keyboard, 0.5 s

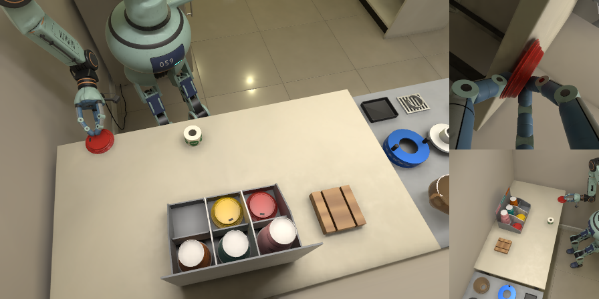R -429 797 508, 22 34 -91, 7 -94 -34, 11, tips 0 -22 147, 8 5 148, -7 6 148. Base. Camera 823, 0 88 48, 100 0 0

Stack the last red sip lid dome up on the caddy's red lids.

> d1 w1 x11 thumb 0 12 -6 index -12 -7 -9 middle 13 -8 -10
